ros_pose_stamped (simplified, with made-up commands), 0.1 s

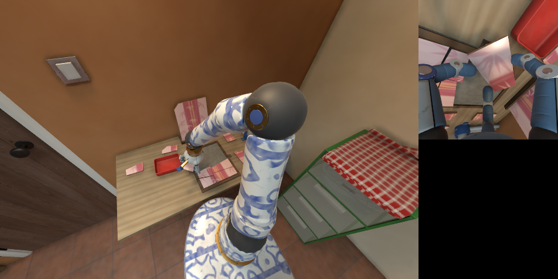R 422 76 874, 24 4 -97, 97 5 24, 53, tips 0 -28 131, 41 24 147, -25 14 133. Base. Camera 15 126 1498, 64 -22 -74, -32 -95 0
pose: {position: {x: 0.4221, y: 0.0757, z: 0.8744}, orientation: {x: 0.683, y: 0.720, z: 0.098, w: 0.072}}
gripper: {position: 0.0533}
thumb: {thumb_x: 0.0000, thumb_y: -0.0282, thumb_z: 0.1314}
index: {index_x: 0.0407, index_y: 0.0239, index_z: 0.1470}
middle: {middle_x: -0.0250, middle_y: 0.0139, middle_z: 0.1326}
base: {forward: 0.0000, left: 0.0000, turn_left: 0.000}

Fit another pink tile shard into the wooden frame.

pose: {position: {x: 0.4231, y: 0.0526, z: 0.8721}, orientation: {x: 0.818, y: 0.564, z: 0.101, w: 0.054}}
gripper: {position: 0.0388}
thumb: {thumb_x: 0.0000, thumb_y: -0.0258, thumb_z: 0.1302}
index: {index_x: 0.0303, index_y: 0.0162, index_z: 0.1456}
middle: {middle_x: -0.0237, middle_y: 0.0151, middle_z: 0.1324}
